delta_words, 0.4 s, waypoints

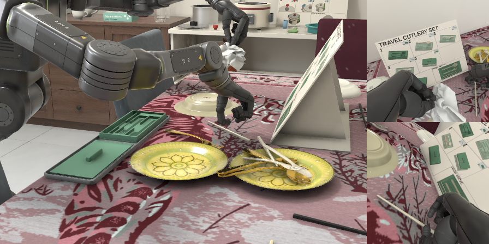R 128 421 1216, 0 100 0, 86 0 51, 8, tips 17 31 107, 18 63 108, 6 44 74, -10 40 66, -22 39 60. L 144 243 1452, -14 90 -41, -94 0 33, 0, tips 15 -41 125, 24 -50 126, 3 -46 125, -10 -43 56, -22 -42 51. Base. Camera 1197, 0 32 95, 100 1 0

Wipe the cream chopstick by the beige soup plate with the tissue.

R down 14 open 1t500500500i500500499m500501500r501500500l500501500 L right 0t502481493i497509496m502507496r500500500l501500499 B500500500
